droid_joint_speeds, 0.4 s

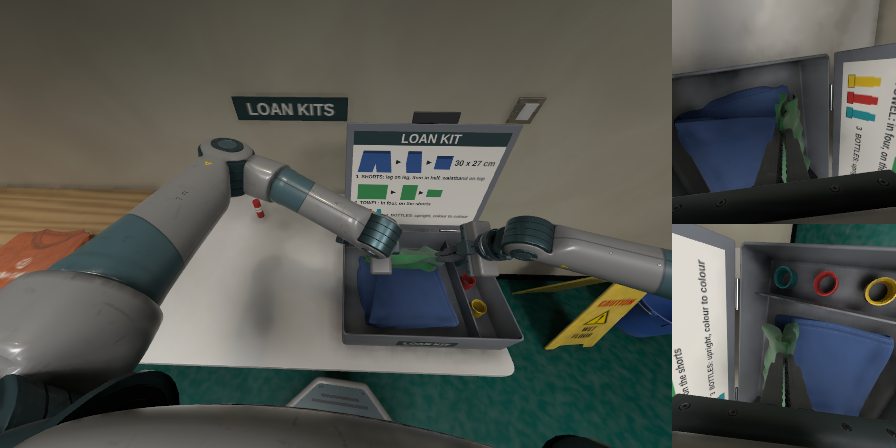R joints 70 65 -90 130 -126 60 -26, 534 -260 148, 38 24 -89, -91 -9 -41, 5. L joints 82 10 -105 119 -132 81 29, 516 -83 149, 42 -16 -89, 91 9 41, 6. Torso joints 798. Base. Head 7 49. Camera 133 7 720, 65 8 -75, 12 -99 0

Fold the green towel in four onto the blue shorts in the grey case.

[-0.12, 0.08, -0.03, 0.14, -0.17, -0.01, 0.10, 1.00, -0.08, -0.06, -0.05, 0.10, -0.10, 0.11, 0.15, 0.95, 0.000, 0.000, 0.000, 0.000, 0.00, 0.00]
